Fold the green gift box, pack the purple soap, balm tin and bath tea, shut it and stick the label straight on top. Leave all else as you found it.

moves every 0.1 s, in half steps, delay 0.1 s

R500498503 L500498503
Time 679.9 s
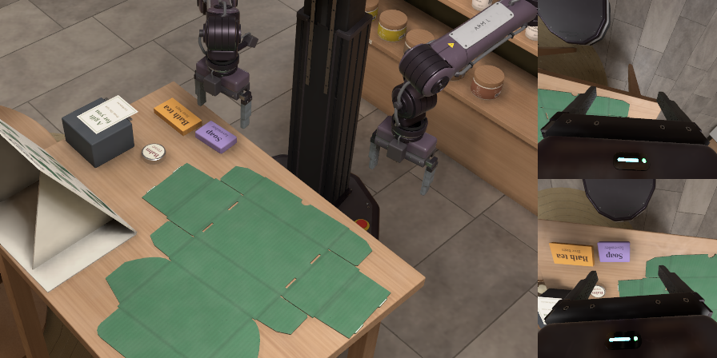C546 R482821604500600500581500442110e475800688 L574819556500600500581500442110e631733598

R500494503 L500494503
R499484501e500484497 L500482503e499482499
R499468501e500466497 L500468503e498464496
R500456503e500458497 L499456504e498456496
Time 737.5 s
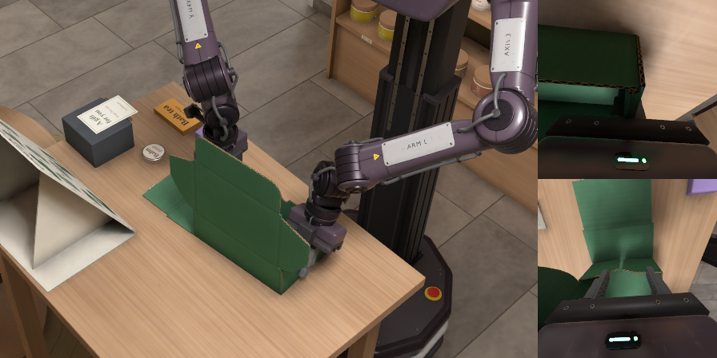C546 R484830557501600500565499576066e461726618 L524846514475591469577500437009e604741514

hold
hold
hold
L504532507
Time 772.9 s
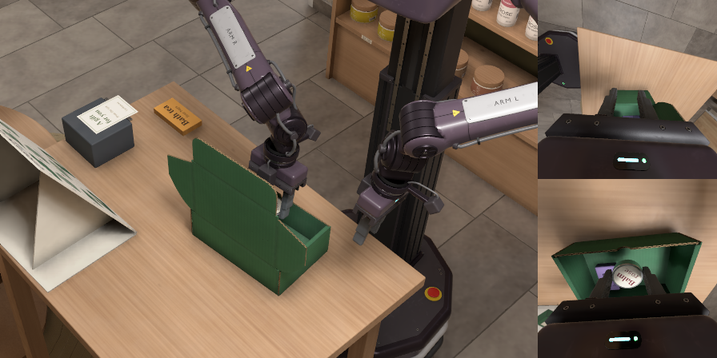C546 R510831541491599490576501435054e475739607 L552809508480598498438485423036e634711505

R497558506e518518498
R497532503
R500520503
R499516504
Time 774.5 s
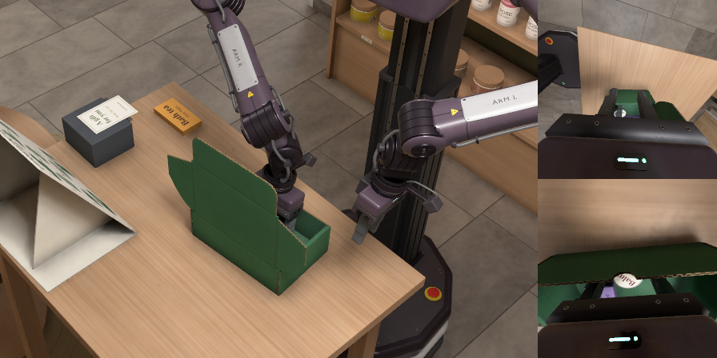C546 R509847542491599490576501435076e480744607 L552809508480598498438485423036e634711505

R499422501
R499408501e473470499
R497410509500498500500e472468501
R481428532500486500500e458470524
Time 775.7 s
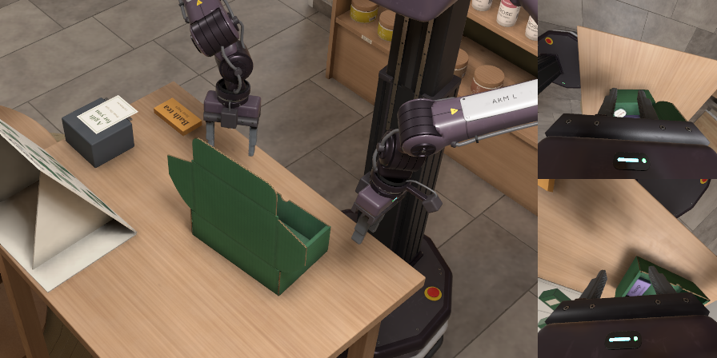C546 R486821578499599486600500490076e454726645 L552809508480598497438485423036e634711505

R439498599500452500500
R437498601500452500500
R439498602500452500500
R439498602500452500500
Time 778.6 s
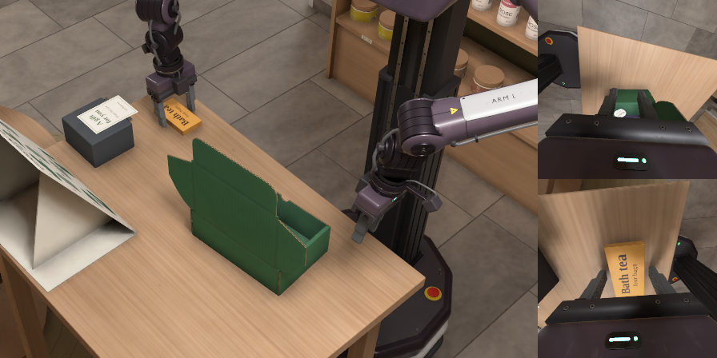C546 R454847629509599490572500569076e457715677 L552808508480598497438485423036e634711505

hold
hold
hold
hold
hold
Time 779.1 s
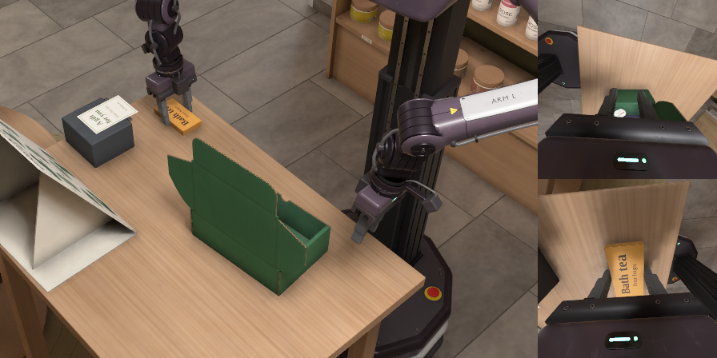C546 R454847630510599490572500569056e457715677 L552808508480598497438485423036e634711505

hold
hold
R500454500
R501410499500502500500
R508396488500506500500
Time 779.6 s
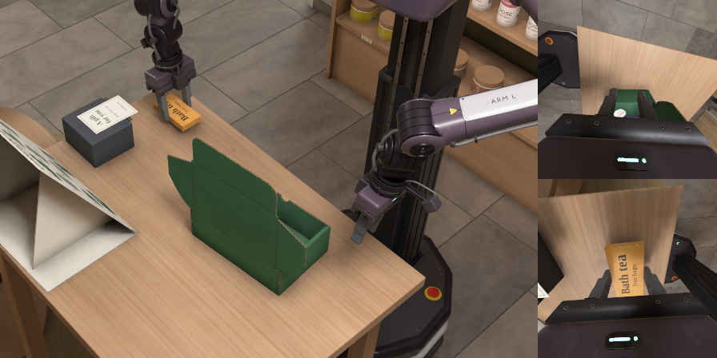C546 R453841629509599490572500569055e458713679 L552809508480598497438485423036e634711505

R521404473500512500500
R537432441500522500500
R552464411500534500500
R558484395500540500500
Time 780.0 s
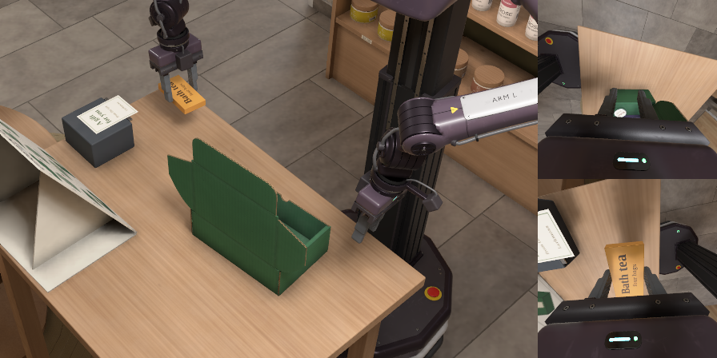C546 R461823617507599489583500555055e459707683 L552808509480598497438485423036e634711505

R561492392500542500500
R564496395500542500500e472538410
R564496398500542500500 L503498503
R563494397500542500500
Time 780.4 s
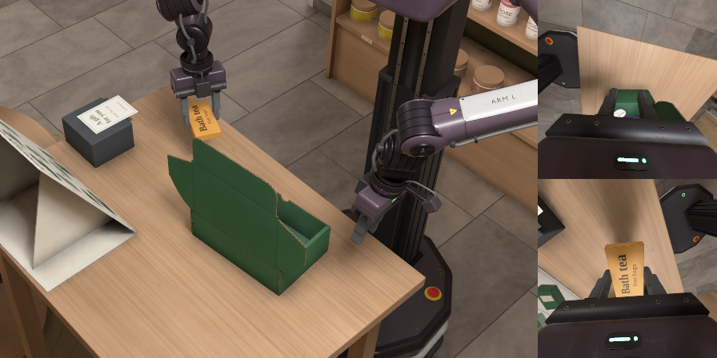C546 R472822596504599487595500530055e454714671 L552809508480598497438485423036e634711505

R561496398500542500500
R561496398500542500500
R561496398500542500500e515538382
R561496398500542500500e527534379
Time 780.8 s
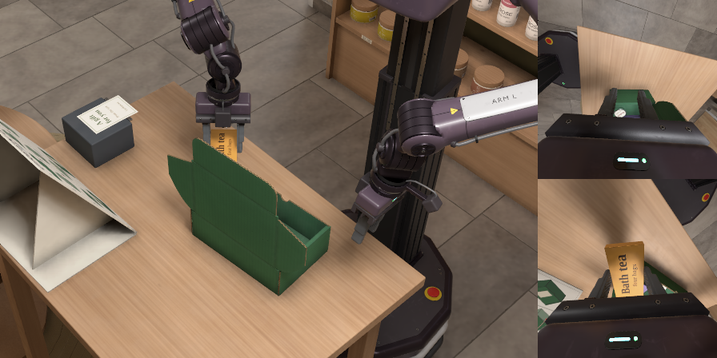C546 R485822573500599487600500498055e453724647 L552808508480598497438485423036e634711505

R561496398499542501500e540534383
R561496398499542501500e551530386
R560496399500542500500e561524390
R561494398499542499500e571518394
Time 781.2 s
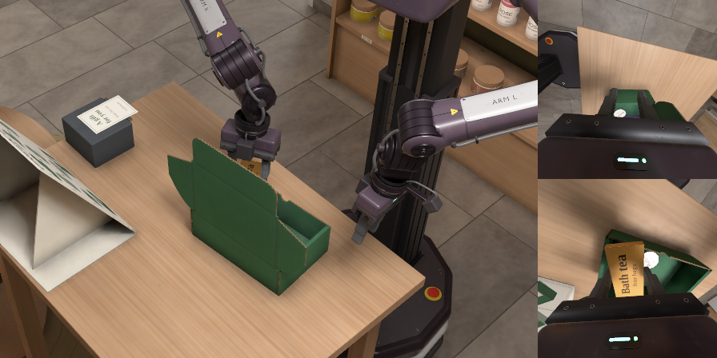C546 R500821547495599488593501463055e465732615 L552808508480598497438485423036e634711505

R561498401499542499500e580512399
R557506408499540501500
R549520420499534501500
R529548455497518500500
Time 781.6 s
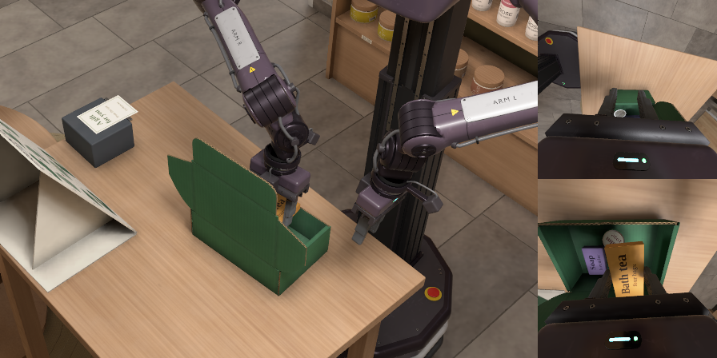C546 R513823526491599490578501437055e484735595 L552809508480598498438485423036e634711505

R508572488497506500500
R496584504
R494580506
R499556504
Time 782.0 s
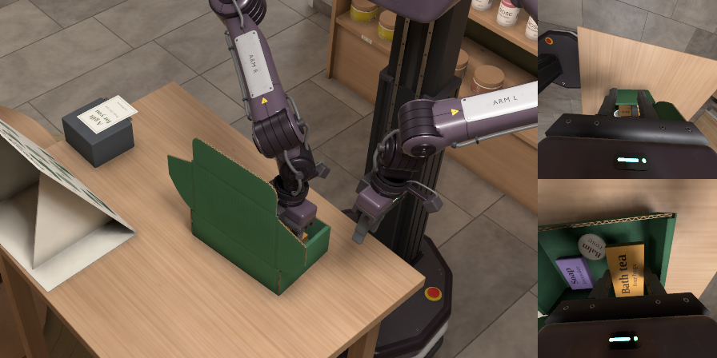C546 R514838524491599490576500434055e491739594 L552808508480598497438485423036e634711505

R499530504
R499518504
R499516504
R499508504
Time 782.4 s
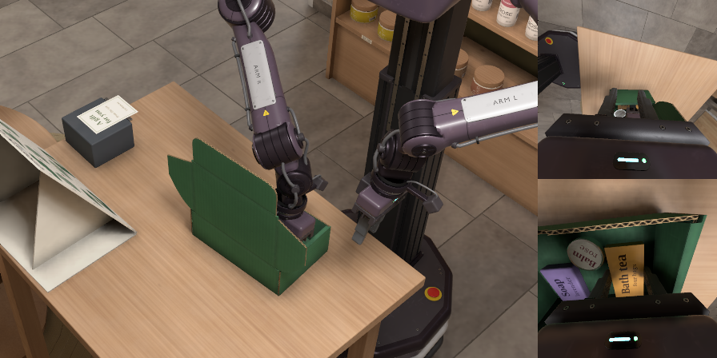C546 R514846524491599490576500435055e495742594 L552809508480598498438485423036e634711505

hold
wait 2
R499500504500500500510 L500498503500500500514
R499500504500500500509
hold
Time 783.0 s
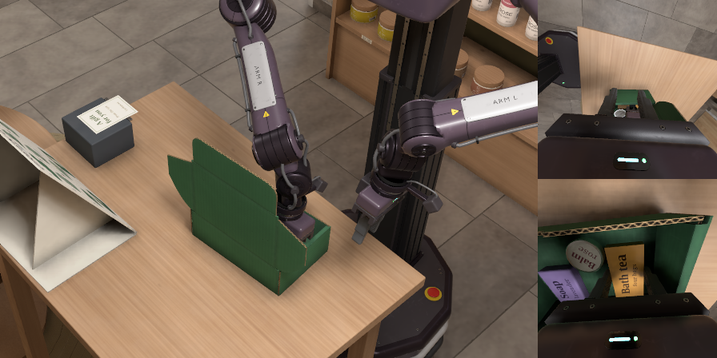C546 R514846524491599489576500435055e495743594 L552809508480598498438485423036e634711505

hold
hold
hold
R500474503e494486492
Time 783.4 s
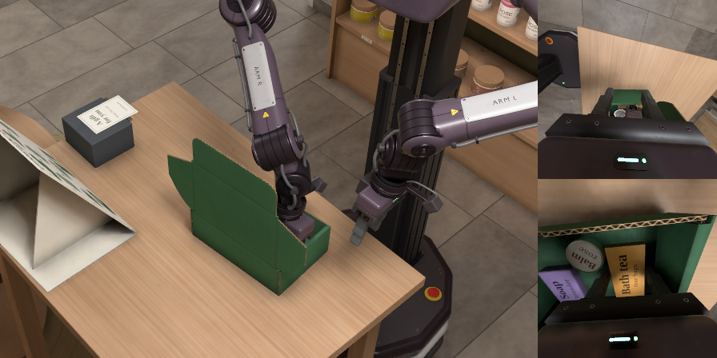C546 R513847524491599490576500435064e496743594 L552809508480598498438485423050e634711505

R501436501
R500410503
R499402507
R491406521503486500500
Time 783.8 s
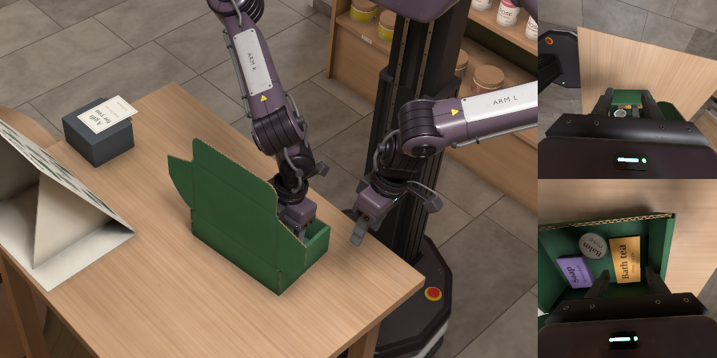C546 R514832524491599489576500435064e489739594 L552809508480598498438485423050e634711505

R476420549506462500500e438464521
R462434569507444501500e423450534
R455446579508434500500e420432537
R450452579508428500500e426412534
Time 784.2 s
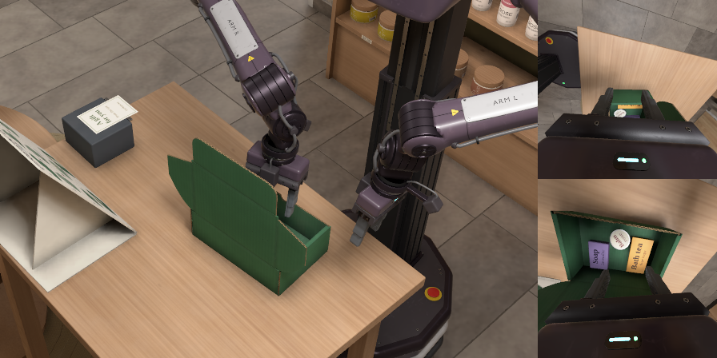C546 R508816534494599490592502462064e475731600 L552808508480598498438485423050e634711505

R442454575510428501500e436418541
R435452565510430501500e449436548
R429454554508430500500e457444551
R425454550508428500500 L480480503500502492500
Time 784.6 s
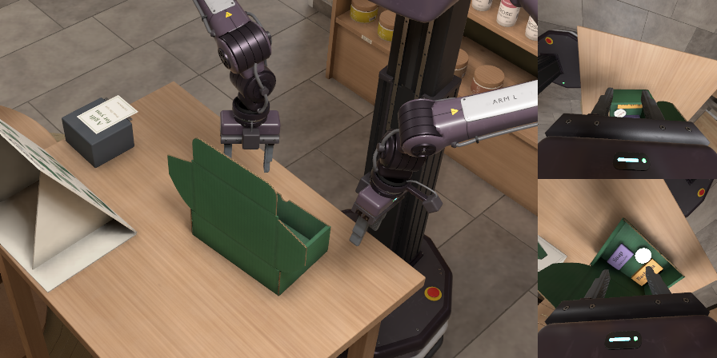C546 R495806549497600494599504515064e461714610 L552808508480598498438485423050e634711505

R421452549510428501500 L445448503501502479500
R415456537508432500500 L414428495501502473500e355474472
R406458518508436500500e489442520 L402430484501502473500e338442484
R412468488507452501500e503448489 L409450468501500479500e352428502
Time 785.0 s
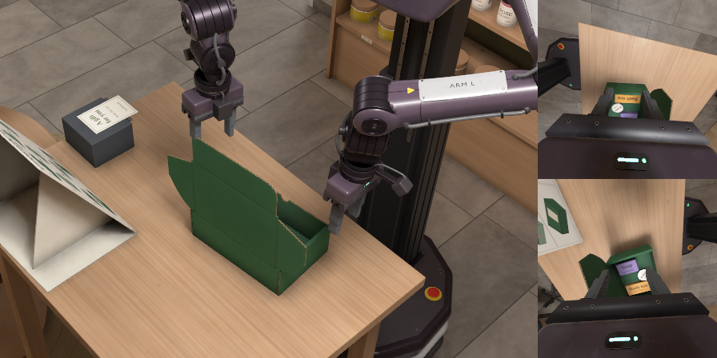C546 R474795557499600500573501568064e453699623 L536796506497600499435497424050e608704501

R430482452503476500500e515474461 L422474448e382434514
R455494443 L445490445e420458518
R478496460500498503500 L469494460
R492496482 L488498483
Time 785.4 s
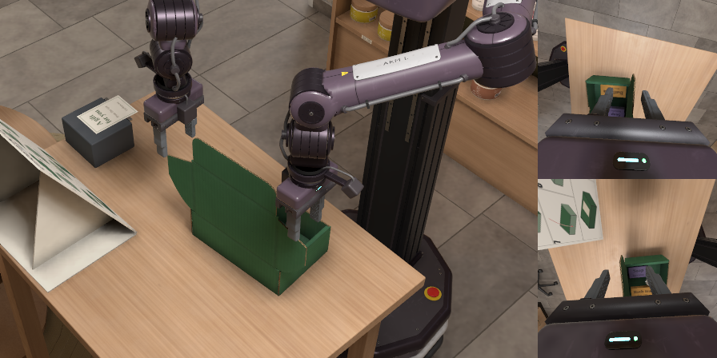C546 R462793548499600501565499576064e455696617 L523793497502600499435501424050e591695503

R498496496
L502498504
L500498503
hold
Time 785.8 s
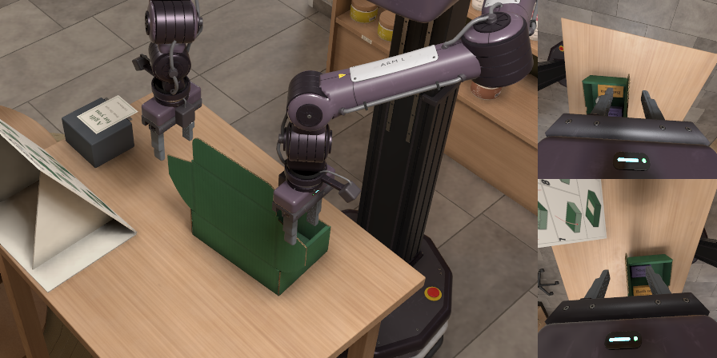C546 R461792547498600501565500576064e456696615 L522792495501600499435500424050e589694504

hold
hold
R501518501500500500480 L503516503500500500494
R502536504 L503534503
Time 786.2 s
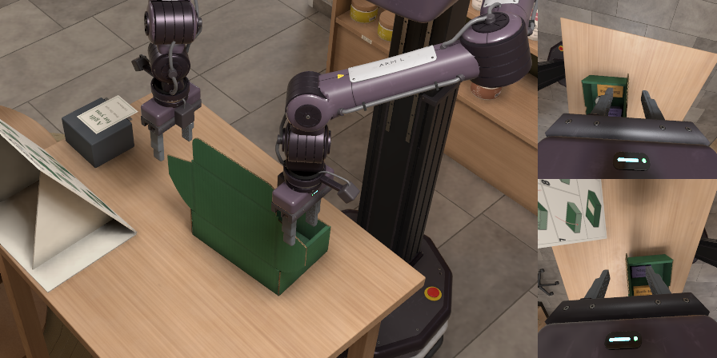C546 R461794546498600501565500576064e457697614 L522794495501600499435500424050e589695504

R499542504 L500542503
R499538504 L500538503
R500522503 L500524503
hold
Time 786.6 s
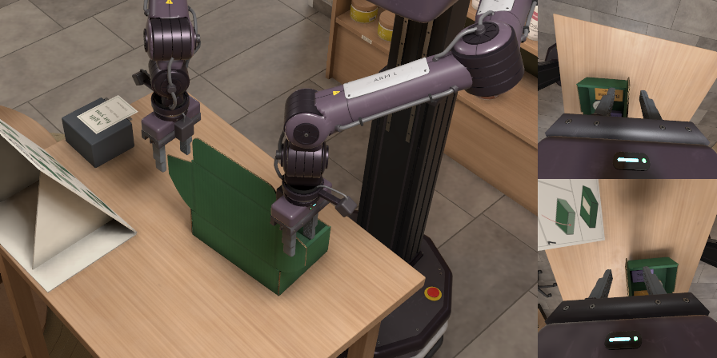C546 R461802547498600502565500576048e457701613 L521802495502600499435500424044e587699504

hold
hold
hold
hold
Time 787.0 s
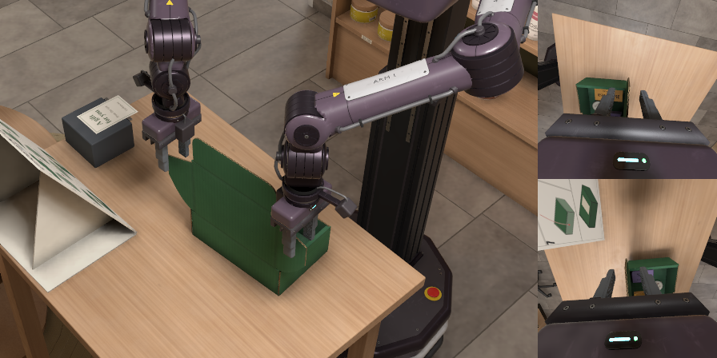C546 R461802547498600501565500576044e457701613 L521802495501600499435500424044e587700504

R501500501500500500460 L501500501500500500460
R501500501500500500460 L503500503500500500460
R503498503500500500460 L503498503500500500460
R503498503500500500460
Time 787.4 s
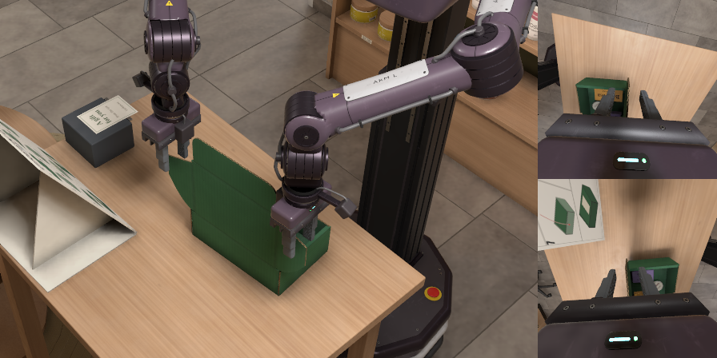C546 R461802547498600501565500576033e457701613 L521802495501600499435500424044e587700504

hold
L503498503500500500470
hold
hold
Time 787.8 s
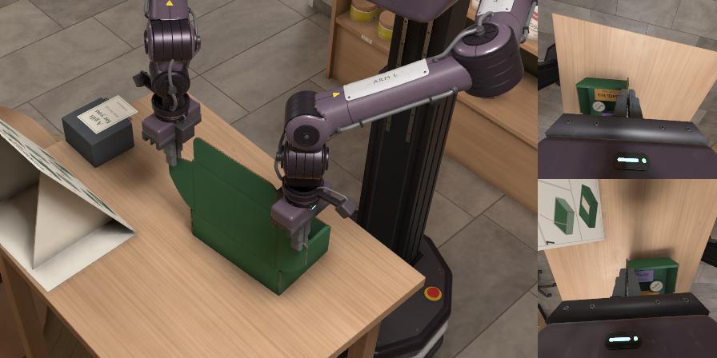C546 R461802547498600501565500576002e457701613 L521802495501600499435500424002e587700504

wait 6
R502498504
hold
hold
R509498511500524500500 L509498511500476500500
R517498519500550500500 L513498521500452500500
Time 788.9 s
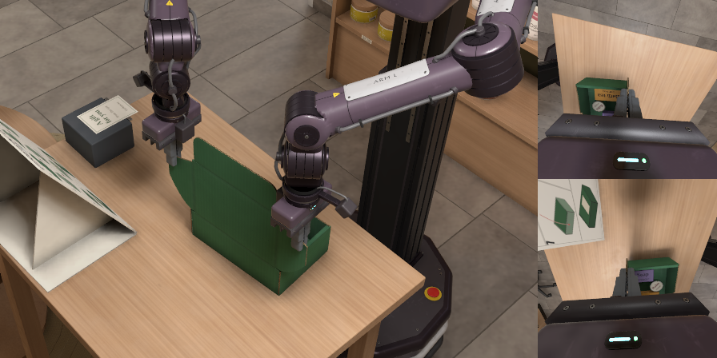C546 R461802547498600501565500576002e457701613 L521802495501600499435500424002e587700504

R523498519500558500500 L515498525500444500500
R524498518500558500500 L513498527500442500500
R526498514500558500500e500510500 L509500528500442500500e501510501
R526498511501558499500e503510494 L505500527501442499500
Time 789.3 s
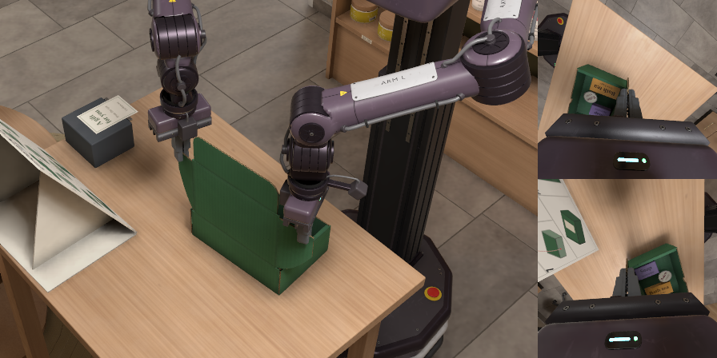C546 R465802550499600501590501544002e456704617 L524802500501600499470500405002e591703503

R527498506501558499500e504512493 L504498528501442499500
R528498505500558500500 L501498528500442500500
R528498502500558500500 L498500528500442500500
R530500501497558500500e504498490 L496500530499442501500
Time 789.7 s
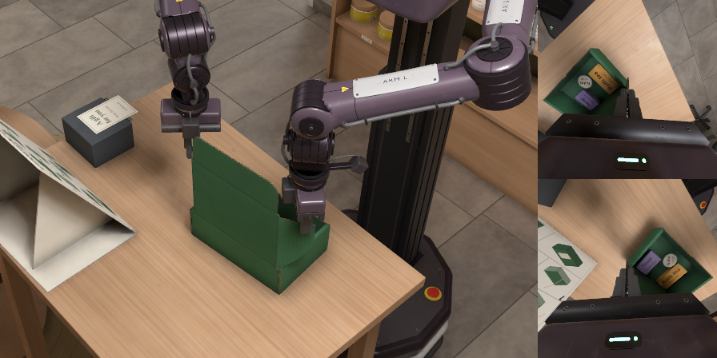C546 R470802552500600502600500501002e456706617 L524802506502600500514500401002e592705503

R531500499494556503500e504496490 L495502531497444506500
R533502501493556504500e503510497 L495504531496444507500
R535508503486554506500e499522510 L495506534492446512500
R536512506479550510500e496522516 L498512537486450517500
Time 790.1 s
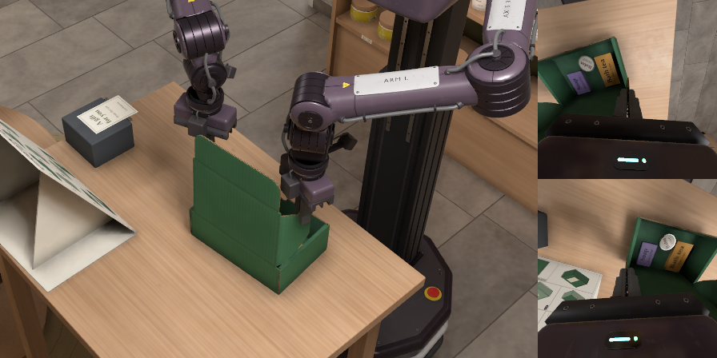C546 R477803551498600499591502458002e456707617 L523803512499600498555499417002e593709504

R534522513471538516500e496536527 L507522539479460527500
R534532522462526525500e495542534 L515532539470474535500
R533540526457512531500 L521542536464490538500
R529544528458500532500 L523546533461500535500
